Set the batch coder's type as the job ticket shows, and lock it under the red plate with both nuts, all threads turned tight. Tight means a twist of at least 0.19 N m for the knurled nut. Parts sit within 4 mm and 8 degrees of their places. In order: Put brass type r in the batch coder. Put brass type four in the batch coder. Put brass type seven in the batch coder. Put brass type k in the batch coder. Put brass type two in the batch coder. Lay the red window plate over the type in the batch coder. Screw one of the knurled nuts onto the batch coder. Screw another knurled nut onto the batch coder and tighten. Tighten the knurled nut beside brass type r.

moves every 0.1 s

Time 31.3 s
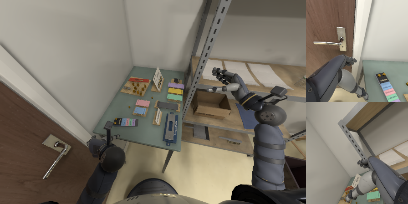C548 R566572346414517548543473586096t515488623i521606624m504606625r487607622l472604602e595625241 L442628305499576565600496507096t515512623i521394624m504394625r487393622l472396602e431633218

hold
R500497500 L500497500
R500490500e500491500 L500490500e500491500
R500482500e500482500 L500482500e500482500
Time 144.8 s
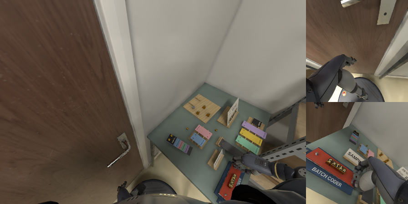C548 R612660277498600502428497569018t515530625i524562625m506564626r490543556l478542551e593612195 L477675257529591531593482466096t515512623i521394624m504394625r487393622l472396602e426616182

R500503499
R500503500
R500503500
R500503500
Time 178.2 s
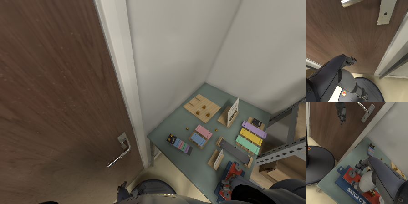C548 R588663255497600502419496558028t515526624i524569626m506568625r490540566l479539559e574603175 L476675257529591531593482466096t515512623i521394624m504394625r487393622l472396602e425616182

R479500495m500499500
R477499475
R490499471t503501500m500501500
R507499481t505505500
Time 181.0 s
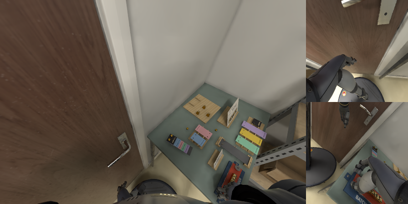C548 R583663247497600502419497558029t515524624i524568625m506568625r490540566l479539559e568597171 L477675258529590531592482466096t515512623i521394624m504394625r487393622l472396602e427616183

R523500507t501502500
R525501528
R511501529t499500500e518518517
R491500517
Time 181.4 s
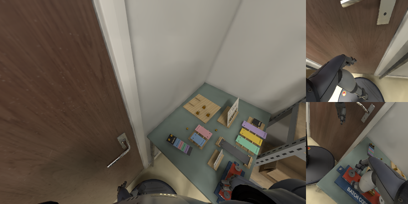C548 R588663255497600502419496558028t515526624i524569626m506569625r490540566l479539559e575601174 L476675257529591531593482466096t515512623i521394624m504394625r487393622l472396602e425616182

R477499494
R477499477
R493499482t505501500
R508500497t513506500
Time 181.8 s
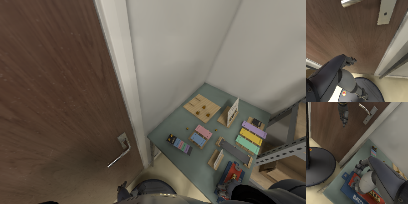C548 R584662250497600502419497558030t513523624i524568625m506568625r490540566l479539559e570598172 L477675258529590531592482466096t515512623i521394624m504394625r487393622l472396602e426616183

R512500505t506505500
Rt501502500
Rt499500500
hold
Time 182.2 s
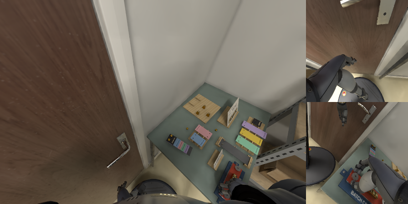C548 R586663251497600502419497558028t516526624i524568625m506568625r490540566l479539559e572599172 L477675257529591531593482466096t515512623i521394624m504394625r487393622l472396602e426616182

Rt499499500
hold
R500501500
hold
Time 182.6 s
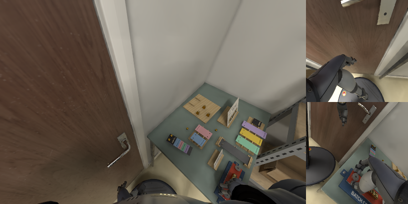C548 R586663251497600502419497558028t515525624i524568625m506568625r490540566l479539559e572599172 L477675257529591531593482466096t515512623i521394624m504394625r487393622l472396602e426616182

hold
hold
Rt500498500i500502500m500502500
hold
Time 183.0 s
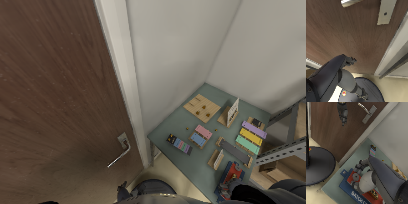C548 R586663251497600502419497558030t515524624i524569625m506569625r490540566l479539559e572599172 L477675257529591531593482466096t515512623i521394624m504394625r487393622l472396602e426616182

R500500500
hold
R500499500500496500500
R500500500500489500500
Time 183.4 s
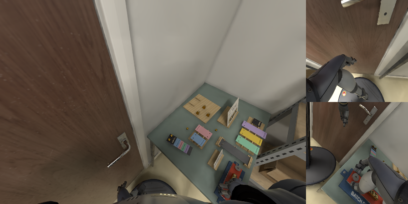C548 R586663251497600502417497556032t515523624i524570625m506570625r490540566l479539559e573599172 L477675257529591531593482466096t515512623i521394624m504394625r487393622l472396602e426616182

R500500500500480500500
R500500501500473500500e526508515
R501501501500470500500e522513519
R501500501500471500500
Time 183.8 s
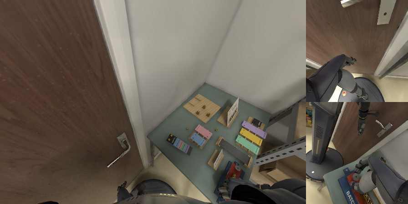C548 R586663251497600501401497517032t515523624i524570625m506570625r490540566l479539559e583602178 L477675257529591531593482466096t515512623i521394624m504394625r487393622l472396602e426616182

R500499501500476500500
R500500500499482500500
R500500500499488500500
R500500500500495500500
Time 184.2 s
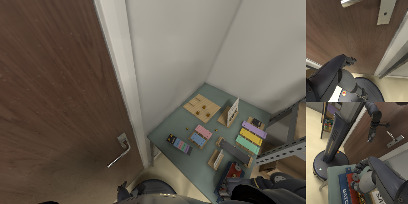C548 R586663251497600499400497492032t515523624i524570625m506570625r490540566l479539559e593601183 L477675257529591531593482466096t515512623i521394624m504394625r487393622l472396602e426616182

hold
hold
hold
Rt500508500i500491500m500492500
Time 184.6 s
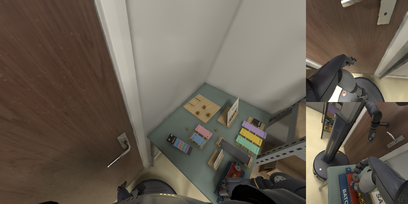C548 R586663251497600500400497492032t515523624i524570625m506570625r490540566l479539559e593601183 L477675257529591531593482466096t515512623i521394624m504394625r487393622l472396602e426616182

Rt500503500i500498500m500499500
Rt501513497i499494498m500495498r500500498l500501499
Rt500499500i500495500m500495500r500501500l500500501
Ri500496500m500496500r500500501l500500501
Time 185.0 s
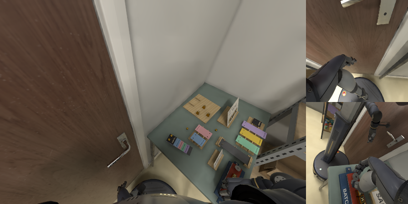C548 R586663251497600500400497492022t515527624i524564625m507565625r490540565l479539559e593601183 L477675257529591531593482466096t515512623i521394624m504394625r487393622l472396602e426616182

Rt500501500i500502501m500501501r500500501l500500501
Rt501516496i499498498m499498498r500500498l500500498
Rt503527491i498492497m499492496r500500497
Rt503530488i498488495m499488494r500500497l501500497
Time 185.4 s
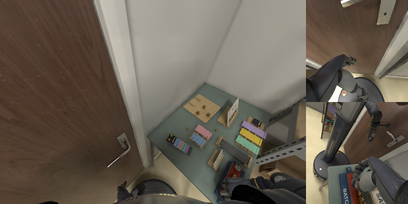C548 R586663251497600500400497492019t515530624i523563625m506564624r490540564l479539558e593601183 L477675257529591531593482466096t515512623i521394624m504394625r487393622l472396602e426616182

Rt503527489r500500497l501501497
R498500500500504500500t503528490i498486496m500487495r500500497
R498500500500512500500t503527489i498487496r500500497l501501498
R498500500500517500500t504528489r500500497l500500498e478504490
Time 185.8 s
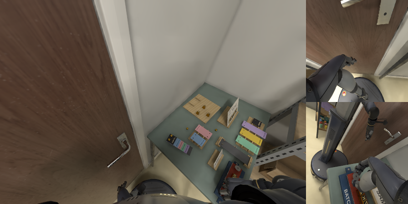C548 R586663251497600500400497504018t513530624i523562625m506564624r490540561l479540555e591601182 L477675257529591531593482466096t515512623i521394624m504394625r487393622l472396602e426616182

R498501500500518500500l500500498
R498501501500519500500t507528489r500501497l500500498
R498501501500519500500
R498500501501519500500t510528489l500501498
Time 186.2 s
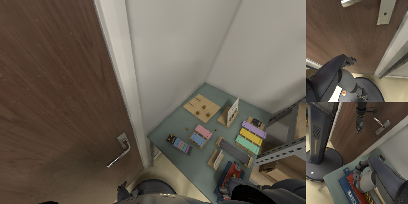C548 R586663251497600501405497530017t510531623i523562624m506564624r491541558l479540553e581602178 L477675257529591531593482466096t515512623i521394624m504394625r487393622l472396602e426616182

R498500501501519500500
R499501501500519500500t511528489r499501499
R499500501500519500500
R499500501500520500500t513528489m499486494l500501499
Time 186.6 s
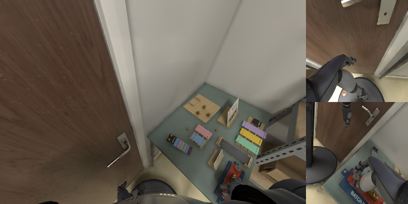C548 R586663251497600502415497552017t509531623i523562624m506564625r490542557l478541551e571602174 L477675257529591531593482466096t515512623i521394624m504394625r487393622l472396602e426616182

R499501501500520500500r500501499
R499500501500519500500
R499500501500519500500t515529489r500501499e479494493
R499501501501520500500e484488490
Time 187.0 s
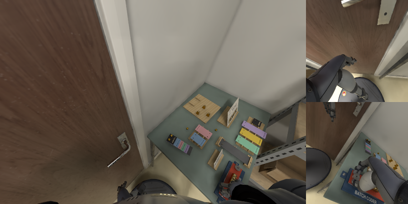C548 R585663251498600502435497576016t516531624i523560624m506565625r490543556l478542551e562601172 L477675258529591531593482466096t515512623i521394624m504394625r487393622l472396602e426616182

R501500502501520500500e487486490
R501500502500519500500e488487491
R501500502500519500500e487487492
R502500502501516499500t506527489i499493497m499483493e489490494
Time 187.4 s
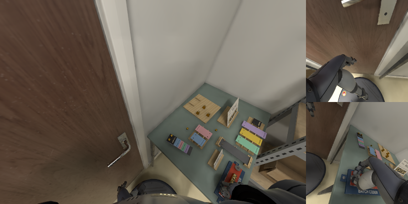C548 R585663251497600503458496591000t525548619i522555623m506563624r490543556l478542551e556595168 L477675257529591531592482466096t515512623i521394624m504394625r487393622l472396602e426616182

Rt495522490i499491497m499484494
Rt494509497m499486495
Rt494509496
Rt493508497i499491497
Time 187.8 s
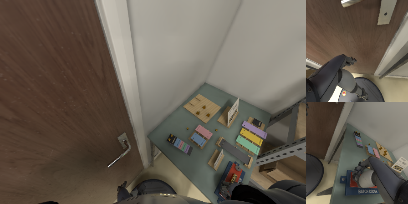C548 R584663251498600504461496592000t525551618i523557624m506562625r490543556l478542551e555594167 L477675257529591531592482466096t515512623i521394624m504394625r487393622l472396602e426616182

R502501500500500500500m499486494
Ri499489496
R503501499
Ri498487496m500487495
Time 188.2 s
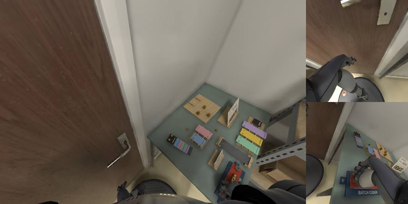C548 R584663251497600504461496592000t524552618i524559625m506559624r490543556l478542551e555594167 L477675257529591531592482466096t515512623i521394624m504394625r487393622l472396602e426616182

Rt495508497
Rt495507497i498488496m499488495
Rt494498501i499494497m499495497r500499502l501499502
Rt492481504i500505499m499505499r500499504l501499503
Rt492472505i501512500m500511500r500498508l501498505
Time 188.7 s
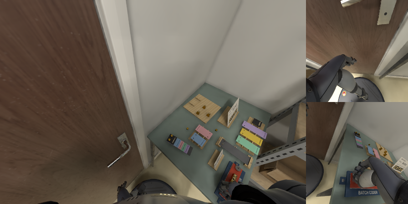C548 R584663251498600504461495592000t523551618i523560625m506560624r490542558l479541552e555594167 L477675257529591531592482466096t515512623i521394624m504394625r487393622l472396602e426616182

Rt491469506i501512501m500512501
Rt490467507i501508501r500500504
R505503496t489467507m500503501r500500502l500500502
Rt488465506r500500502l500500502
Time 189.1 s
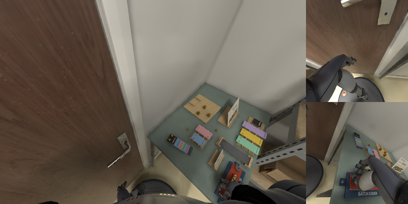C548 R584662252497600504461495592013t522543618i524571626m506571625r490541564l479540556e555594167 L477675257529591531592482466096t515512623i521394624m504394625r487393622l472396602e427616182

R507504495499499499500t487461506
R510504494499495498500t486459506i500499500r500500502l500500502e518493496
R512505494499489498500t485458505e533491496
R513506493499481498500t484458504e535497501
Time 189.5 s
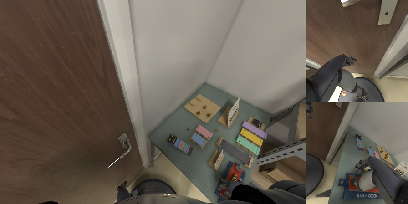C548 R584661252497600504454495589017t521539620i524570626m506571626r490541566l478540559e563591165 L478675257529590531592482466096t515512623i521394624m504394625r487393622l472396602e428616182

R513507493499476499500t482457503e537501505
R510508495499474499500t484459501l500499501e540501508
R508509497499473499500t490472499e539502511
R501501501500476500500t506513501
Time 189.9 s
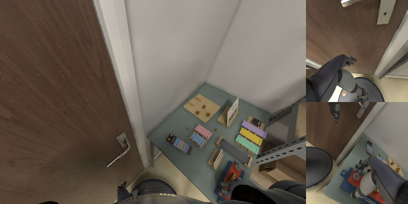C548 R585663251498600502424497565058t504497623i524570626m506571626r490541566l478539560e576591169 L476674257529591531593482466096t515512623i521394624m504394625r487393622l472396602e425616182

R498499502500480500500t510524502e521506511
R498499501500484500500t510523501l501500500e508513511
R500499500500489500500e500513509
R501500500500494500500
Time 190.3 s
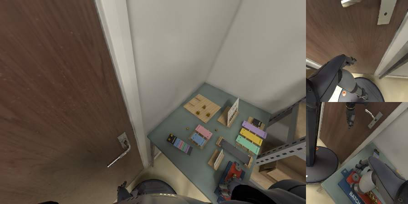C548 R586662251497600502411497545034t514521625i524570626m506571626r490541566l479539560e582596173 L477675257529591531592482466096t515512623i521394624m504394625r487393622l472396602e426616182

hold
hold
Rt500501500
R499499499
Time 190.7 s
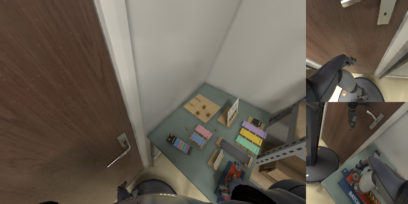C548 R586663251497600502410497543033t515523625i524570626m506571626r490541566l479539560e582596173 L477675257529591531593482466096t515512623i521394624m504394625r487393622l472396602e426616182

Ri500498500m500498500
Rt500509500i500494500m500490500
Rt500511500m500489500
Rt500506500i500494500m500494500
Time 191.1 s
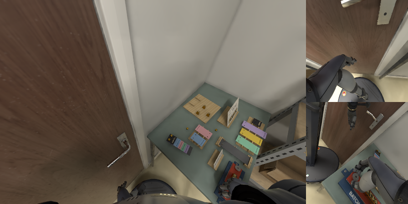C548 R586663251497600502410497543022t515528625i524566626m506564626r490541566l479539560e582596173 L477675257529591531593482466096t515512623i521394624m504394625r487393622l472396602e426616182

Rt500500499i500494499m500499499
Rt501514495i499494498m500493496r500500498l500500499
R500501500t503526491i498490496m500487494r500500497l500500497
Rt503530489i498489496m500486494l501500497
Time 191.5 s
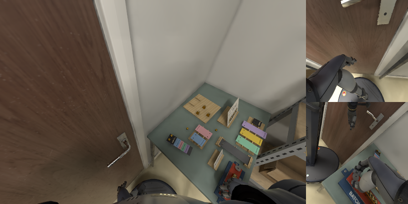C548 R586663251497600502410497543020t514528624i524562625m506563625r490541566l479539559e582596173 L477675257529591531593482466096t515512623i521394624m504394625r487393622l472396602e426616182

Rt503524492i498491497m499488495r500500497
R500500500500505500500r500500497l501501497
R499500500500512500500
R499500500500517500500t504524492i498490497r500500497
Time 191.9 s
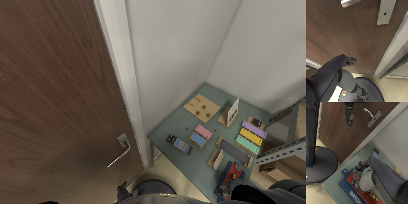C548 R586663251497600502414497550018t513529624i524562625m505563625r490541561l479540555e579596172 L477675257529591531593482466096t515512623i521394624m504394625r487393622l472396602e426616182

R500501501500518500500t505527490i498489496m500486494r500500497l500500498
R500501501500518500500t506530488i498488496m500484493l500500498e473503495
R501501501500518500500t507532488m500483493r500501497l500500498
R502501501500518500500m499483492l500501498
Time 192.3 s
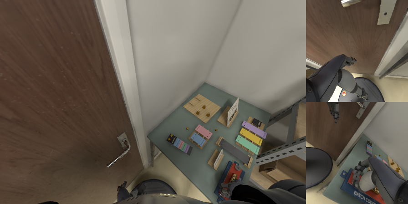C548 R586663251497600502430496572016t513530624i523560624m507564626r490541558l479540553e568596170 L477675257529591531593482466096t515512623i521394624m504394625r487393622l472396602e426616182

R502500501500517500500t507531488m499482492e479498496
R502501502500517499500t508530488r499501499e485492493
R502501502500518499500t509528489i498492497r499501499l500501499e488488492
R503501502500519499500e489487492
